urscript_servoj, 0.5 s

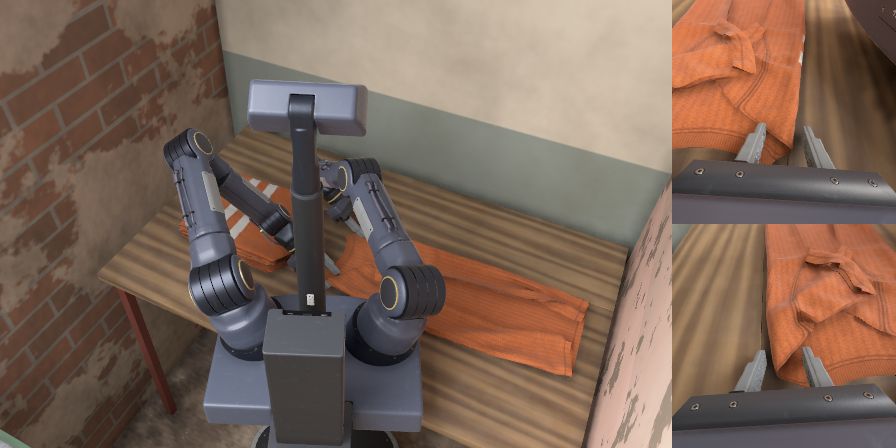R joints -21 91 -7 42 -40 97 -29, 531 -105 25, -31 -68 -67, -91 41 0, 47. L joints 13 65 17 110 17 27 50, 336 -11 23, -30 -68 -67, -91 41 0, 46. Torso joints 585. Base. Camera -759 -82 1340, 70 4 -71, 5 -100 0
servoj([-0.3746, 1.5860, -0.1227, 0.7323, -0.6994, 1.6858, -0.5037]) # right
rq_move(147) # right
servoj([0.2264, 1.1280, 0.2976, 1.9175, 0.2961, 0.4784, 0.8742]) # left
rq_move(148) # left
set_torso([0.585])
set_base([0.000, 0.000, 0.0000])

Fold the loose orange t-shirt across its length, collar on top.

servoj([-0.3719, 1.5977, -0.1236, 0.7225, -0.7000, 1.6827, -0.5042]) # right
servoj([0.2252, 1.1400, 0.2933, 1.9073, 0.2916, 0.4831, 0.8698]) # left
set_base([0.000, 0.000, -0.0003])
